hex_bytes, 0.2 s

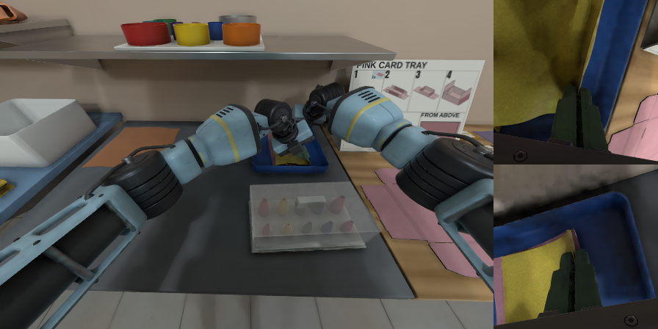R 205 356 597, -11 79 61, 99 14 -1, 2. L 190 355 411, 61 77 17, 78 -62 -1, 2. Base. Head 2 44. Camera 393, 0 70 72, 100 0 0

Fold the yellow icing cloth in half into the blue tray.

80E7F47EC82B7FF821F638067FD7E0800800800FFF800800800800800
